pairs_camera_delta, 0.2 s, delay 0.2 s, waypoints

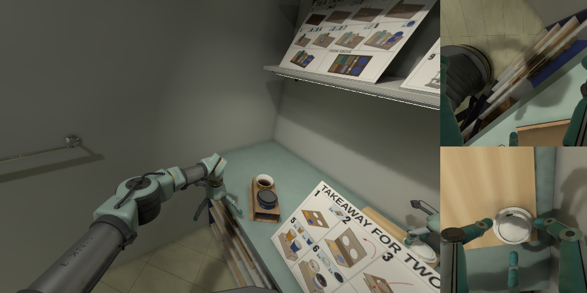R 724 349 573, 0 84 55, 97 13 -20, 79, tips 0 -48 146, 41 24 146, -41 23 146. L -17 268 729, 0 84 55, -16 -54 82, 142, tips 0 109 127, 93 -54 131, -95 -55 129. Base. Camera 655, 0 -84 -54

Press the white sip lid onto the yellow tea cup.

R: position x=+0 y=+16 z=+10 rotation rx=-0.4 ry=+0.6 rz=+0.2 grip=-1 thumb thumb_x=+0 thumb_y=+1 thumb_z=+0 index index_x=+2 index_y=+1 index_z=+0 middle middle_x=-2 middle_y=+1 middle_z=+0 | L: position x=+0 y=+0 z=+0 rotation rx=-0.1 ry=+0.1 rz=-0.2 thumb thumb_x=+0 thumb_y=+0 thumb_z=+1 index index_x=+3 index_y=-2 index_z=-2 middle middle_x=+0 middle_y=+0 middle_z=+0 | base forward=+0 left=+0 turn_left=+0.0
